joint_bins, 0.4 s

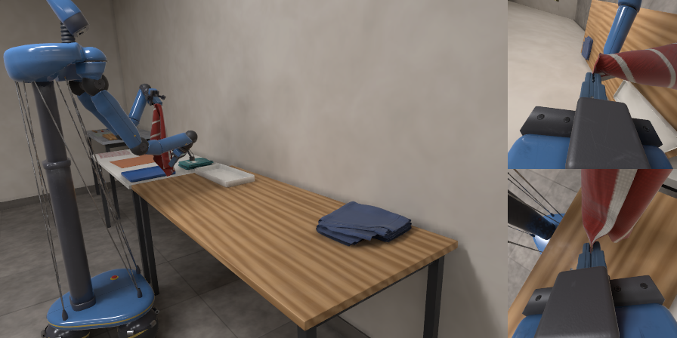R joints -10 22 74 41 -113 -107, 477 -12 160, -40 54 -74, 80 60 1, 5. L joints 13 30 119 87 -115 -119, 486 104 516, 4 -92 -38, -10 38 -92, 2. Torso joints 781. Base. Camera -268 -2030 628, 54 81 -24, 83 -56 -5

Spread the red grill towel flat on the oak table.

139 118 161 112 129 142 1 131 117 145 88 134 116 0 128 128 128 128
